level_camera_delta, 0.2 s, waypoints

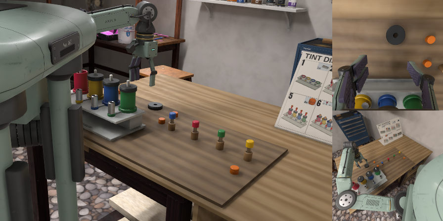R -64 370 1250, 0 100 -1, 77 0 -64, 78. Base. Camera 498, 2 36 93, 100 -6 0

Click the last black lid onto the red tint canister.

R533538514501500500500 B500500500
